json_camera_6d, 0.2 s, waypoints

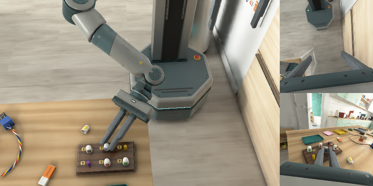R -98 157 826, -55 82 -19, -81 -46 35, 18. L 295 -220 853, 0 60 80, 100 -5 4, 128. Camera 797, 0 -60 -80
{"right": {"position": [-0.098, 0.157, 0.826], "rotation": [-0.202, -0.346, -0.916, -0.814, -0.462, 0.353], "gripper": 0.018}, "left": {"position": [0.295, -0.220, 0.853], "rotation": [-0.066, -0.798, 0.599, 0.998, -0.054, 0.038], "gripper": 0.128}}

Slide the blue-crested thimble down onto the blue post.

{"right": {"position": [-0.098, 0.162, 0.832], "rotation": [-0.202, -0.346, -0.916, -0.814, -0.461, 0.353], "gripper": 0.000}, "left": {"position": [0.295, -0.220, 0.853], "rotation": [-0.066, -0.797, 0.600, 0.998, -0.053, 0.039], "gripper": 0.128}}
